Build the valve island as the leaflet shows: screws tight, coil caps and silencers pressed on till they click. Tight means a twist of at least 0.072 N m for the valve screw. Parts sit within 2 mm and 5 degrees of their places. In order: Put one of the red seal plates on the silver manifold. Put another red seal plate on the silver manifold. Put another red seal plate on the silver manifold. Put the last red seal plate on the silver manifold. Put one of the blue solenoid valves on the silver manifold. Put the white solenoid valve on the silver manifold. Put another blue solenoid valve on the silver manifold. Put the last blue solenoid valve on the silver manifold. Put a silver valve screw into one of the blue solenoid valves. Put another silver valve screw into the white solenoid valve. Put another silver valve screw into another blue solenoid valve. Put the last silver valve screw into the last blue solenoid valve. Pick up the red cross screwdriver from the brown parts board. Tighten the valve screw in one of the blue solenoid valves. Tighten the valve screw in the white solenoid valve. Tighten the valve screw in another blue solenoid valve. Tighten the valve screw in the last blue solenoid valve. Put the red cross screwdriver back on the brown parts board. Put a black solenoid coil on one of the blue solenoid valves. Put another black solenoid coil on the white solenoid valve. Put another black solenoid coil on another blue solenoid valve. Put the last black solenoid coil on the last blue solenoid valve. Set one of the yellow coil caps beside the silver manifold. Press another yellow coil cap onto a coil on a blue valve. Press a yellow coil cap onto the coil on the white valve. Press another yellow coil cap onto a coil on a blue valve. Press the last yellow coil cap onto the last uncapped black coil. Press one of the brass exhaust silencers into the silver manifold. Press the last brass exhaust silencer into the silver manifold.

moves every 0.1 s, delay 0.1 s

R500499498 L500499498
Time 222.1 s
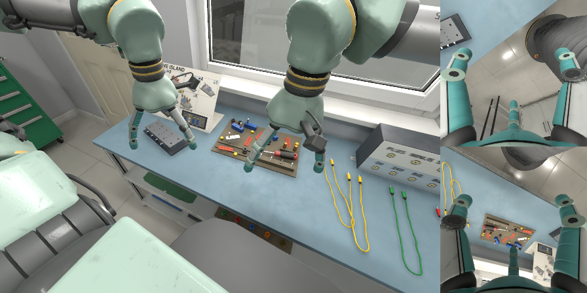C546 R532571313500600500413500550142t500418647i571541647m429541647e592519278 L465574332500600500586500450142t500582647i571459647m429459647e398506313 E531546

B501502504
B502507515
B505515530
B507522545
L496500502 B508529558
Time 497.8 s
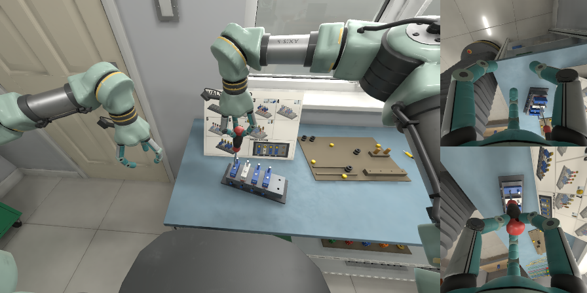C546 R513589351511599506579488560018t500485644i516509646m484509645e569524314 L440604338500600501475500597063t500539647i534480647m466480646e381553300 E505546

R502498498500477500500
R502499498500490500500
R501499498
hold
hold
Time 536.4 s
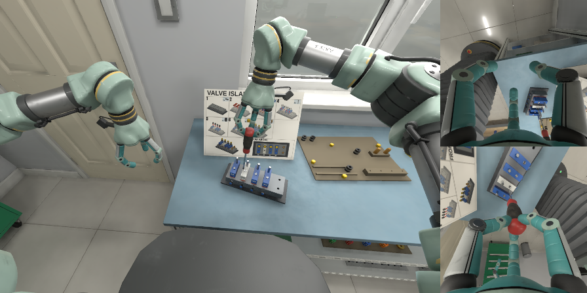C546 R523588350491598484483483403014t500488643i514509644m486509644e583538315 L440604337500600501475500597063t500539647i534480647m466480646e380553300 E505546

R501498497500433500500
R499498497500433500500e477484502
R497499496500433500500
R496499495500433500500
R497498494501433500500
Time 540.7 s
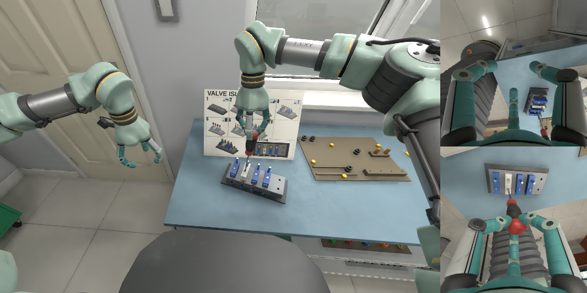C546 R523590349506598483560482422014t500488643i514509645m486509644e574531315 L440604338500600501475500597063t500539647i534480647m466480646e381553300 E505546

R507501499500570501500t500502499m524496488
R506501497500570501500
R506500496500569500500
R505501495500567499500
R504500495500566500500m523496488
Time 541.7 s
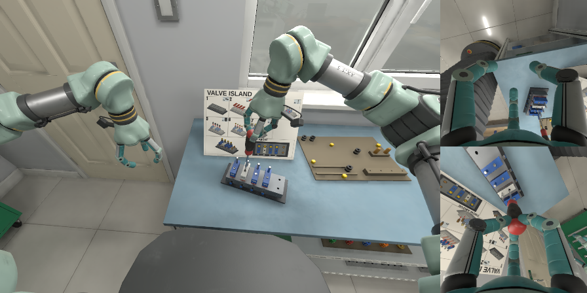C546 R526589348483598504402483492014t500488644i514509645m486509644e594551312 L440603338500600501475500597063t500539647i534480647m466480646e380553300 E505546

R499499495500544500500
R500496497500525500500
R500494499500502500500
R501494501500479500500
R502496501500460500500
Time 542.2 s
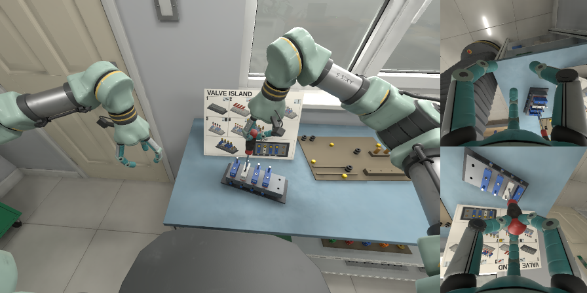C546 R525589347486598511408483535014t500488644i514509645m486509644e593554312 L440603338500600500475500597063t500539647i534480647m466480646e380553300 E505546

R503498502500445500500
R502498503500437500500
R501498504500434500500
R499498504501433500500
R498498503501433500500
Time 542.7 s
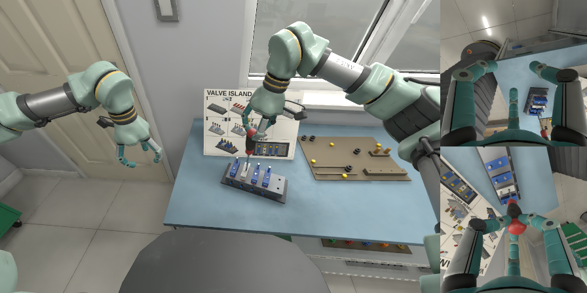C546 R526588348483598496415483451014t500488644i514509645m486509644e593548312 L440603338500600501475500597063t500539647i534480647m466480646e380553300 E505546

R497498502501433500500
R497498501500433500500e474480507
R496499501500433500500
R496499500500432500500
R496499499501431500500
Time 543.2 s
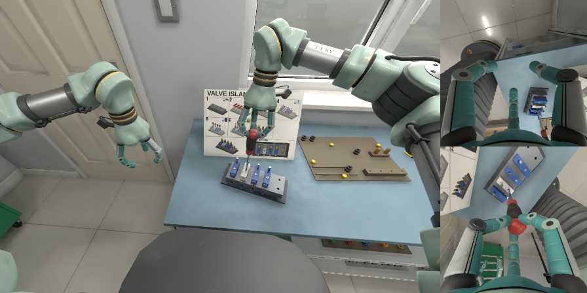C546 R524589350495598483501483402014t500488644i514509645m486509644e583538314 L440604338500600501475500597063t500539647i534480647m466480646e380553300 E505546

R496498497500430500500
R496498496500429500500
R496498495500429500500
R498498495501429500500
R499498494500430500500e495488497
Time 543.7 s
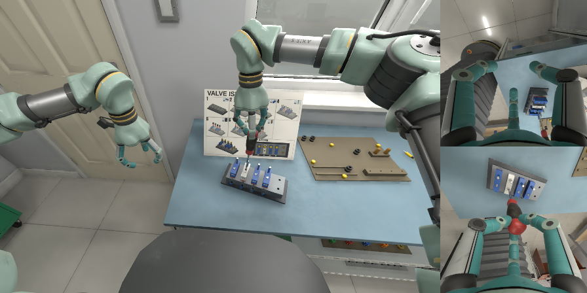C546 R523589349513598487589483457014t500488644i514509645m486509644e573528315 L440604337500600501475500597063t500539647i534480647m466480646e380553300 E505546

R500498494500430500500e500490497
R501499494500430500500e506492496
R502499493500430500500
R503499493500430500500
R504498494500432500500
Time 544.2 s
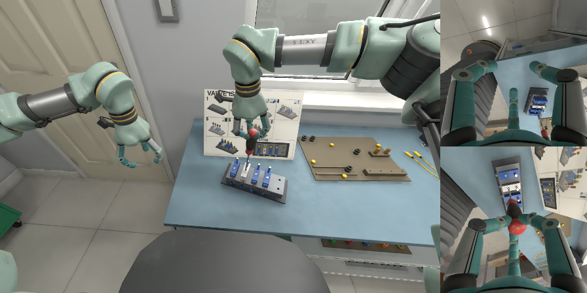C546 R523589347517598506578483560014t500488644i514509645m486509644e575522312 L440604338500600501475500597063t500539647i534480647m466480646e380553300 E505546

R504498496500443500500
R503498497500458500500
R502499498499476500500
R501499498
hold
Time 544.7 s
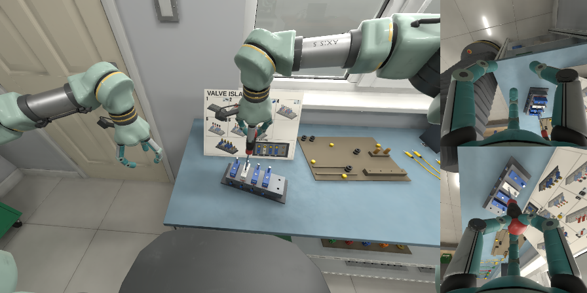C546 R523589347509598515519483597014t500488643i514509645m486509644e582520309 L440604338500600501475500597063t500539647i534480647m466480646e380553300 E505546

hold
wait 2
R501498498501500500500
R500499498502500500500
R500501498
R500504499501502500500
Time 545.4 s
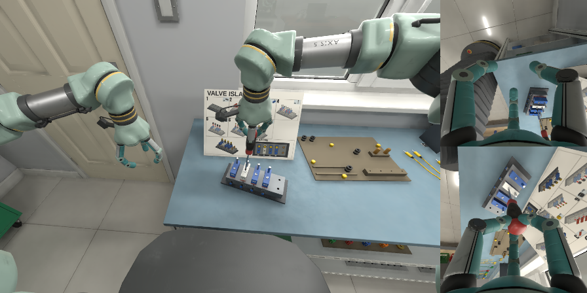C546 R523589346509598516519483597014t500488643i514509645m486509644e582520309 L440604338500600501475500597063t500539647i534480647m466480646e380553300 E505546

R500504499500511500500
R500502500500524500500
R498500501500542500500
R498500503500558500500i473493483
R498500504500567500500e477512511
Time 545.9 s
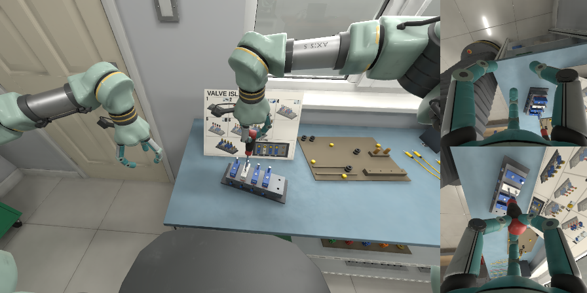C546 R522590347514598512551482584014t500488643i514509645m486509644e579521311 L440604338500600501475499597063t500539647i534480647m466480646e380553300 E505546

R499500504500571500500
R501500504500571500500
R502500504500571500500
R504500504500571501500
R504500503501571501500
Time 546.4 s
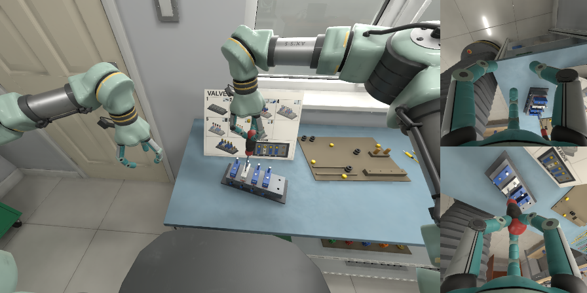C546 R522590349518598493598482492014t500488643i514509645m486509644e571525314 L440604338500600501475500597063t500539647i534480647m466480646e381553300 E505546

R506500503501571500500
R506500502500570500500e513523503
R508500501500571500500e520526501
R508500500500571500500
R508500498500570500500m523497489
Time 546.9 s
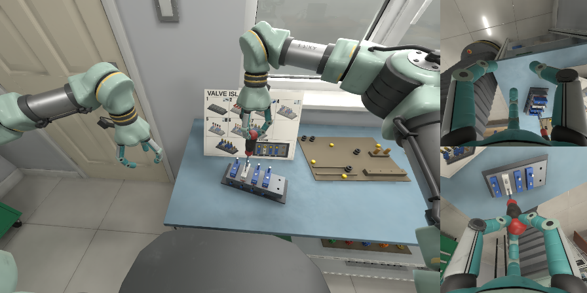C546 R523590350503598481547482413014t500488643i514509645m486509644e576534316 L440604338500600501475500597063t500539647i534480647m466480646e381553300 E505546

R507500497500568500500
R506500496501567500500
R505500495500567500500i471492480
R504500494500567500500i472492481
R504500493500567500500i473493482e518526494
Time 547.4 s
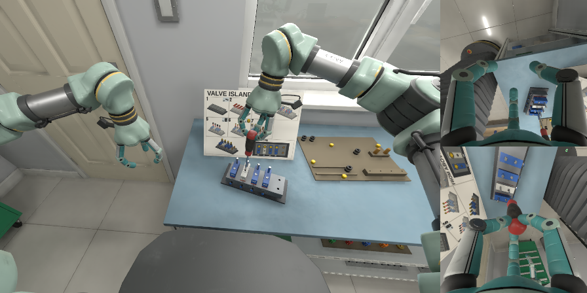C546 R525590349485598490437482424014t500488643i514509644m485509644e588544313 L440604338500600501475499597063t500539647i534480647m466480646e380553300 E505546

R503500493500567500500e513528496
R501500493500568500500m523496489e507524498
R499500494500563500500
R499500494500555500500
R499498496500539500500i473493483
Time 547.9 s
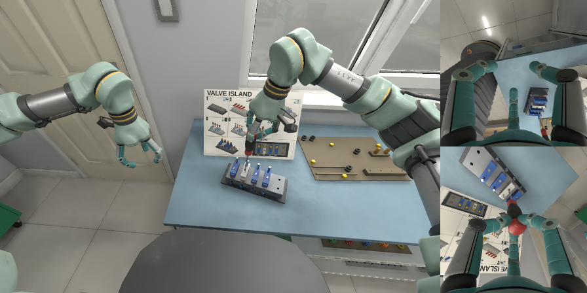C546 R525590347484598508403483515014t500488643i514509644m485509644e594554312 L440604338500600500475500597063t500539647i534480647m466480646e380553300 E505546

R500495498500521500500i473493482
R501494499500497500500i472493482
R502494500500475500500
R503497502500456500500i473493482
R503498503500444500500i474493483
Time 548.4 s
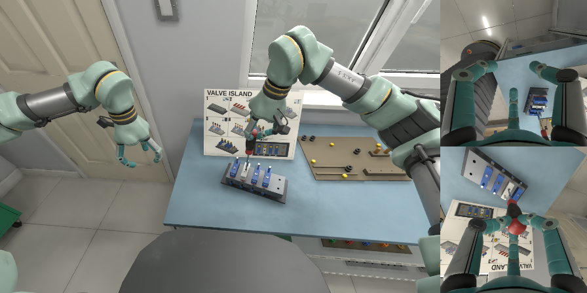C546 R525588347484598509404483522013t500488643i513508644m485509644e594554312 L440603338500600501475500597063t500539647i534480647m466480646e380553300 E505546

R502498504500437500500m523497489
R500498504501434500500
R498498504501433500500t500501499m522497489
R497498504500433500500
R497498503500433500500
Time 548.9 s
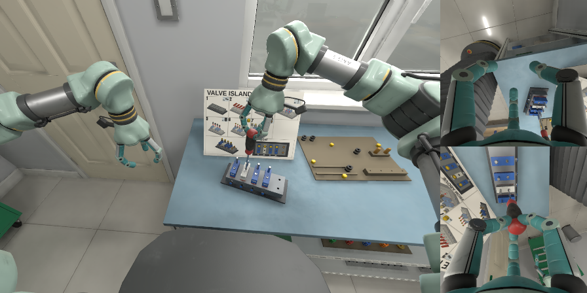C546 R525588349484598492429483431014t500488643i513508644m485509644e591546312 L440603338500600501475500597063t500539647i534480647m466480646e380553300 E505546

R497499502500433500500t500503499i472492482m524496488
R496499501501432500500i472492481m525496487
R496498500501431500500e470480506
R495498498500430500500i474494483m524496487e470481505
R495498497500430500500t500501499i475495484m524497487e475484503
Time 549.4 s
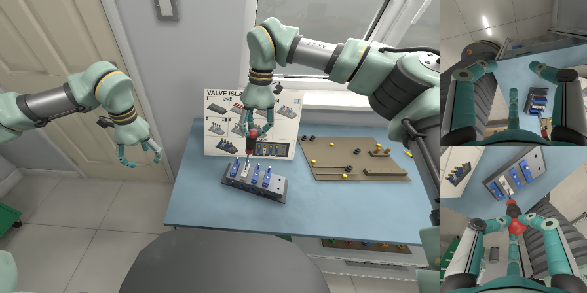C546 R524588350498598482516483403013t500489643i513508644m485508644e579534315 L440604337500600501475500597063t500539647i534480647m466480646e380553300 E505546

R496499496500429500500i475494484m523497488
R497498495500429500500
R498498494500429500500t500502499i473493482m524497487
R498498493500430500500t500503499i472492481m525496487
R499499493500430500500m525496486
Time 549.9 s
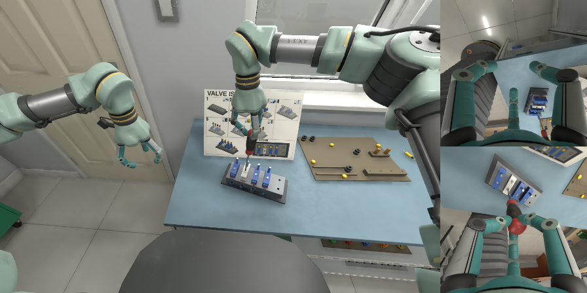C546 R522589349516598492597482482013t500488643i513508644m485508644e572527315 L440604337500600500475500597063t500539647i534480647m466480646e380553300 E505546

R501499493500430500500
R502499493500430500500t500502499i474494484m525497487
R504498493500430500500t500501499i475495484m524497487e519495493
R504498494500434500500m523497488e521498493
R504498495499446500500t500509494i482489488m519489488e519500494
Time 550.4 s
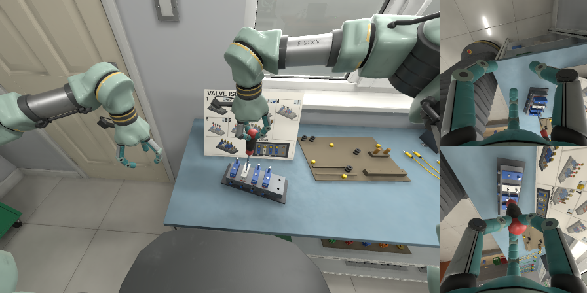C546 R523589347515598511559482578013t500489643i513508644m485509644e576521312 L440604338500600501475500597063t500539647i534480647m466480646e381553300 E505546

R503498497500462500500t500510494i481488488m520489488
R502499498500480500500t500510494i480488487m521489487
R501499499500492500500i480490487
Rt500511494m521491487
Ri479491487
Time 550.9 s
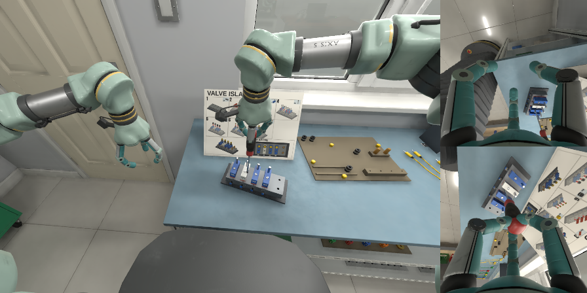C546 R523589347509598516519482597012t500489642i513506644m485507644e582520309 L440604338500600501475500597063t500539647i534480647m466480646e380553300 E505546

hold
hold
R502498498504500502500
R502497498507500504500
R502497498507500504500
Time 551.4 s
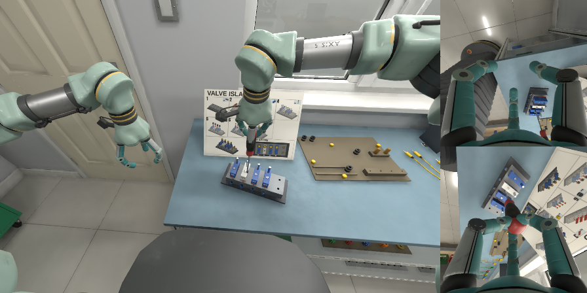C546 R523589346508598518519481596012t500489642i513506644m485507644e583520309 L440604338500600500475500597063t500539647i534480647m466480646e380553300 E505546

R502498498
R501499498501500501500
hold
Rt500510494i479492486
R501498499
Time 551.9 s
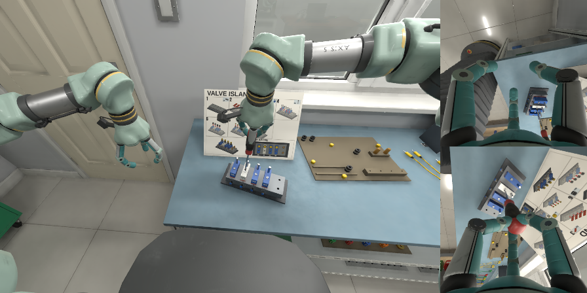C546 R523589346505597523520477595012t500489642i513506644m485507644e586521308 L440604338500600501475500597063t500539647i534480647m466480646e380553300 E505546

hold
hold
R502499499501500500500
R502500499
R501503499501500499500
R501505498501502499500
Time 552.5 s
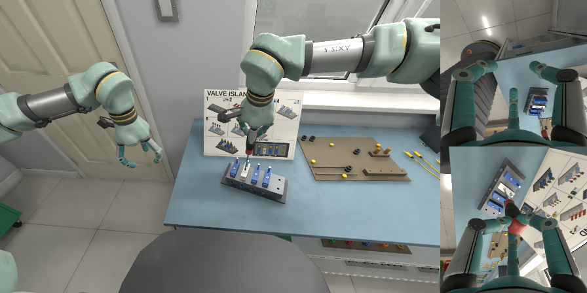C546 R523589347505597523520476595012t500489642i513506644m485507644e586521308 L440604338500600501475500597063t500539647i534480647m466480646e380553300 E505546

R500504499501511500500i478493486m522492487
R499501499500524500500
R497500501500542500500
R497500502500558500500
R497500504500567500500
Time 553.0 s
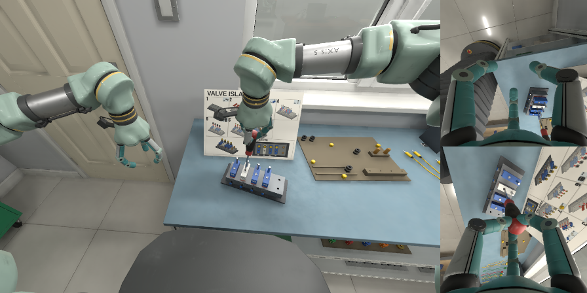C546 R523590347512597522544476587012t500490642i513507644m485507644e582521310 L440604338500600501475499597063t500539647i534480647m466480646e380553301 E505546

R498500504500570500500
R499500504500571501500e475515511
R501500504500571501500e482518510
R503500504500571501500t500509495e488520509
R504500504500570500500i477493485
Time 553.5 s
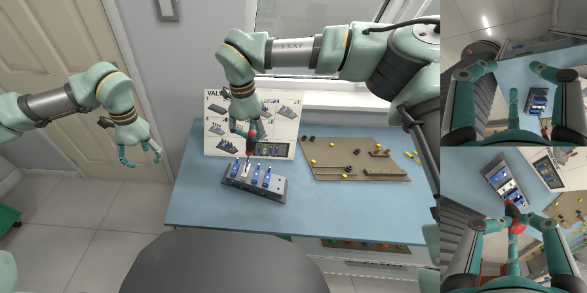C546 R522590348524597500597476502011t500490642i513507644m485507644e570525314 L440604338500600501475500597063t500539647i534480647m466480646e381553300 E505546

R505500503501570500500m523492486
R505500502501570500500
R506500501501570501500
R507500501501570501500
R508500499501569500500e527529499
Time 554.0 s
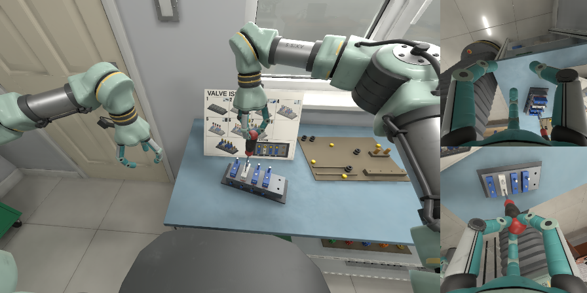C546 R523590350511597479545476414011t500490642i513507644m485507644e572533316 L440604338500600501475500597063t500539647i534480647m466480646e381553300 E505546

R508501498500568500500
R507501496500568500500t500508496
R506501496500567500500
R505501495501567500500e526536494
R504501494501567500500e523538493 Le501500502
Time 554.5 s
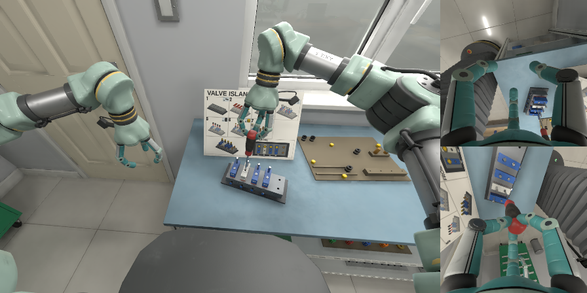C546 R525590349487597481445477420012t500489642i513507644m485507644e585545315 L440604338500600501475500597063t500539647i534480647m466480646e380553300 E505546

R503501493500568500500i476494485e519536492
R502501493500567500500e513532493
R501500494500562500500t500507496m522493487
R500500495500555500500i477494486
R499498496500539500500
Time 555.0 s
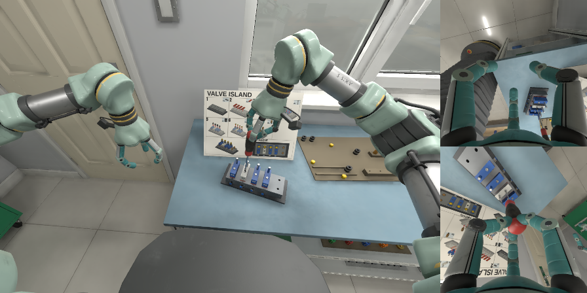C546 R526590348477597500403477498012t500490642i513507644m485507644e594560312 L440604338500600501475500597063t500539647i534480647m466480646e380553300 E505546

R499495497500521500500
R500494499500497500500
R501494501500475500500
R502497502500456500500
R502498503500443500500t500506497
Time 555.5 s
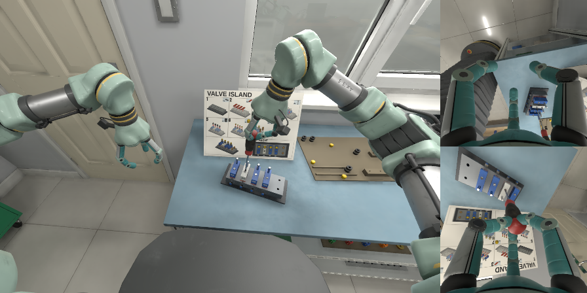C546 R525589347478597507407477529012t500490642i513507644m485507644e594561311 L440604338500600500475500597063t500539647i534480647m466480646e380553300 E505546

R501499504501436500500
R499498504501434500500
R498498503501433500500e479460507
R497498503500433500500m522494487e473448505
R497498502500433500500e467447504
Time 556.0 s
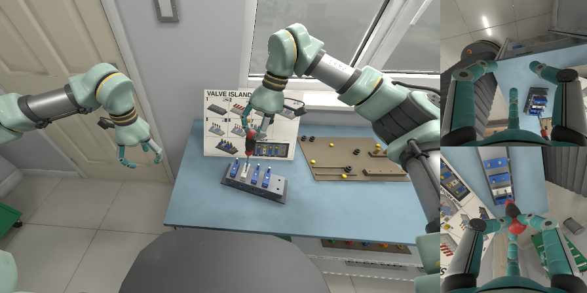C546 R525589349482597486423477440012t500489642i513507644m485507644e589548313 L440604338500600501475500597063t500539647i534480647m466480646e380553300 E505546

R496497502500434500500
R496498500501433501500t500505497i477495486
R495498499500431501500m522495488
R496499497500430500500
R496498496500430500500
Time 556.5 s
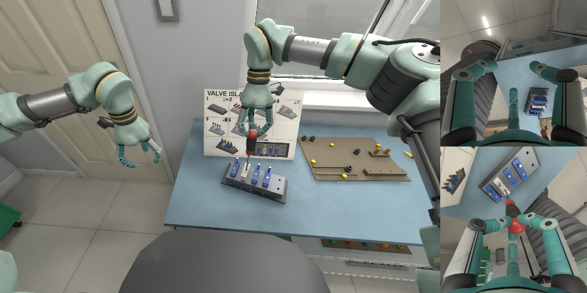C546 R524589350503597477515477404012t500489642i513507644m485507644e575530315 L440604337500600501475500597063t500539647i534480647m466480646e380553300 E505546

R496498495501430500500i477494485m523494487
R497498494500429500500
R498498494500429500500i476494485
R500499493500430500500
R500499493500430500500
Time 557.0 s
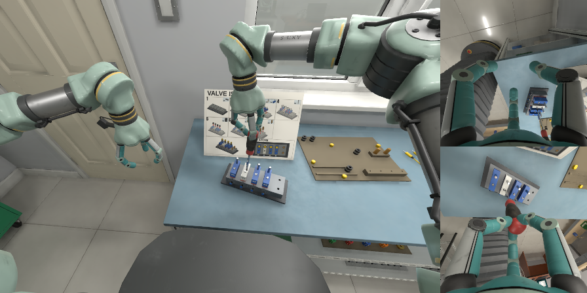C546 R523589349521597490589477460012t500489642i513507644m485507644e568521313 L440604337500600501475500597063t500539647i534480647m466480646e381553300 E505546

R502499493500430500500
R503498493500430500500e524496493
R504498494500430500500m524495487
R505498495500434500500
R504499496500446500500t500505498
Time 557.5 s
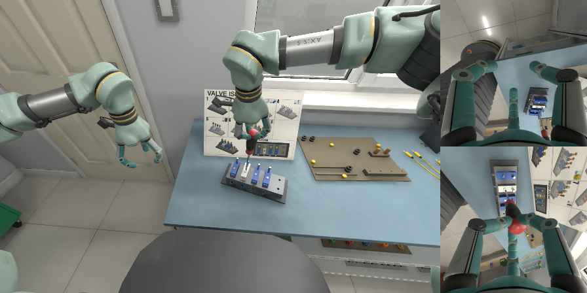C546 R523589347518597514575477562012t500489642i513507644m485507644e577517310 L440604338500600501475500597063t500539647i534480647m466480646e381553300 E505546

R503498497500462500500
R502499498500480500500i477495486
Rt500504498m523495487
R501499498t500503498i478496487m522496488
Ri479496487
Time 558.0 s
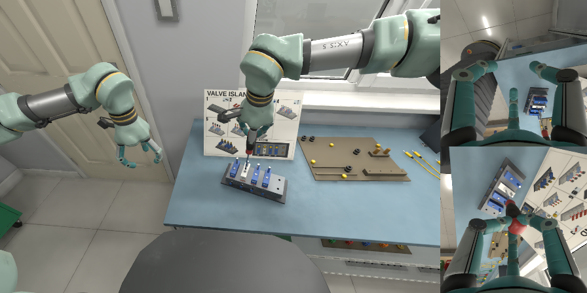C546 R523589347505597523520477595012t500489643i513507644m485507644e585517307 L440604338500600501475500597063t500539647i534480647m466480646e380553300 E505546

R501498498500500500500i479496488m522497489
Ri478495487m522496488
Ri477495486m523496488
R501498500499500500500
R501497503498500500500
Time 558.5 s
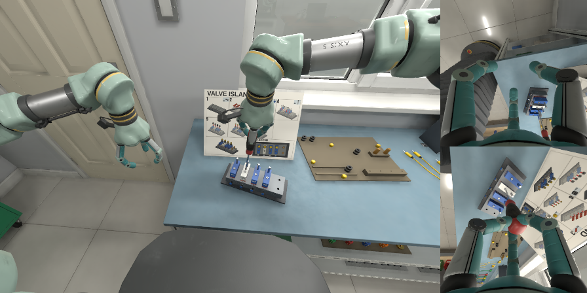C546 R524589346505597522520477595012t500489643i513507644m485507644e585517307 L440604338500600501475500597063t500539647i534480647m466480646e380553300 E505546

R500496504497500500500m523496487
R499496500497500500500
R499497496
R500498495
hold
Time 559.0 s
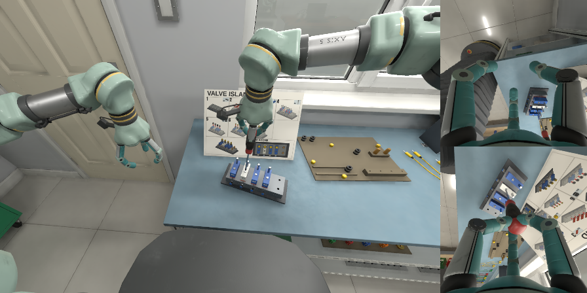C546 R523588347505598518520481596012t500489643i513507644m485507644e583517308 L440604338500600501475500597063t500539647i534480647m466480646e380553300 E505546

hold
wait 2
R501500498501500501500
R501501498
R501503498
R501505498501502500500t500503499m524497487
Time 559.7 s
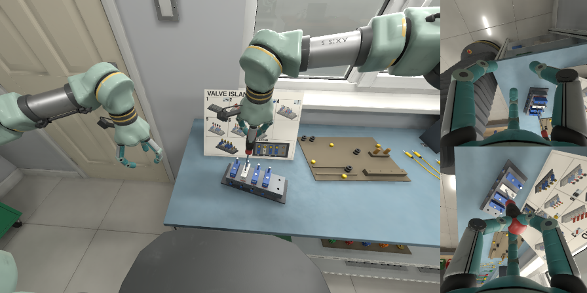C546 R523589347505598519520480596012t500489643i513507644m485507644e584517308 L440604338500600501475500597063t500539647i534480647m466480646e380553300 E505546

R500504499501511500500
R499502500500524500500
R498499501500543500500t500502499i478496487
R498500502500558500500m523497488
R498500503500567500500t500501499i479497488m522497488
